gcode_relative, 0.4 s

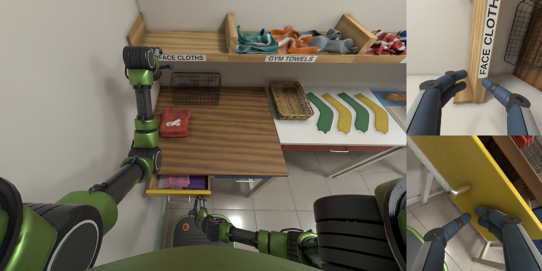R 272 31 674, 84 19 -51, 52 -56 65, 8, tips 0 -15 145, 12 9 144, -12 13 146. L 775 200 1239, 98 -2 -22, -22 0 -98, 26, tips 0 22 146, 12 -21 147, -12 -21 146. Base. Head 0 57. Camera 101 0 1640, 54 0 -84, 0 -100 0

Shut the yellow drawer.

T1 G91 G1 X33.3 Y-1.2 Z-1.2 A-0.1 B-4.9 C-0.2 S22.1
T1 M100 (index) 0.0 4.0 0.2
T1 M100 (middle) 0.0 1.1 0.6
